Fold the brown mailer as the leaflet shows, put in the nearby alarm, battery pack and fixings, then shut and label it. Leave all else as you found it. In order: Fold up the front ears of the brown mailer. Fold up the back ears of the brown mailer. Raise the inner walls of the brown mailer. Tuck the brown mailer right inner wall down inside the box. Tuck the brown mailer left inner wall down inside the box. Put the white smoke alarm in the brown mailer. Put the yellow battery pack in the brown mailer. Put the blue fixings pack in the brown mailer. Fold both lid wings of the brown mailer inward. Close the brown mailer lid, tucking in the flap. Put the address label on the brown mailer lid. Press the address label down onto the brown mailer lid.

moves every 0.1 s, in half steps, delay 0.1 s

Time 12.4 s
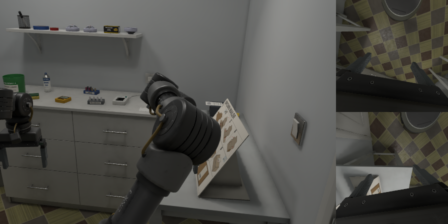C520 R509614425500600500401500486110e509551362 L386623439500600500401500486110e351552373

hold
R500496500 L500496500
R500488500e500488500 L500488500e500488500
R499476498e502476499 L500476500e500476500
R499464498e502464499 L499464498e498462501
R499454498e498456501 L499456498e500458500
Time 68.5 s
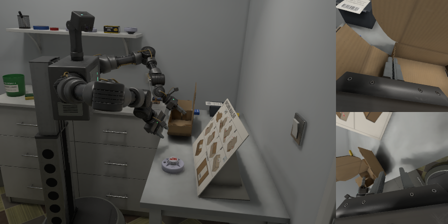C520 R502638550546573550462567436040e452565460 L532645644580559491488500401002e467566704

R598528511497470470500
R592526511500472471500
R562516508499482480500
R525506506
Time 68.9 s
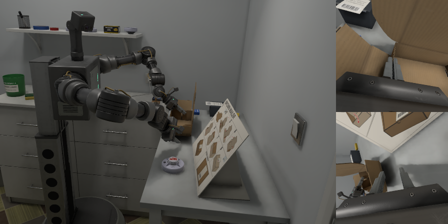C520 R520644551549565558489571430040e455574461 L532645644580559490488500401002e467565704

hold
hold
hold
hold
hold
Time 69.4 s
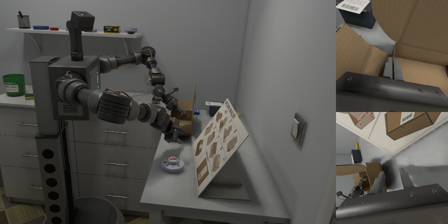C520 R522644551550564558491571430040e456575461 L532645644580559490488500401002e467566704

R502500504
hold
hold
hold
R503498525500500500505
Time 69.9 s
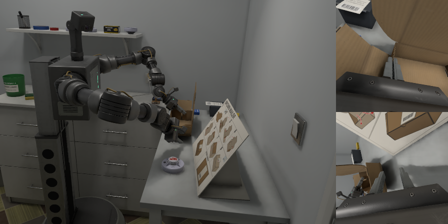C520 R522644552550564558491571430040e457575462 L532645644580559490488500401002e467566704

R505496548500500500510e534494535
R508496563e540490543
R510496566500500500519e544492550
R509494578e549494561
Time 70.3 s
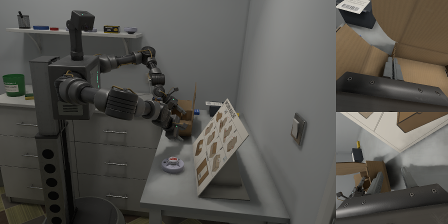C520 R523643561550564558491571430057e462574467 L532645644580559490488500401002e467565704

R511488592500500500509e552486571
R512488599e555490582
R512486599e548484581
R511486588e541486576
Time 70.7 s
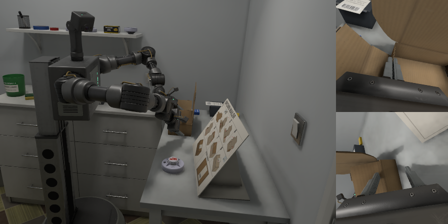C520 R525641579549564558491571430070e472572480 L532645644580559491488500401002e467566704

R508488576497498499493e534486570
R506496550485498501500e528470573
R503506525470500503485e523450580
R502510504462500505500
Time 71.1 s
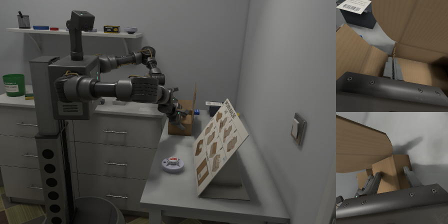C520 R527640591549568554491566425059e479568495 L532645645581558491489500401002e467565704

R502510504461500506495
R501516502462500505500
R501520502462500505496
R502526499464500504500
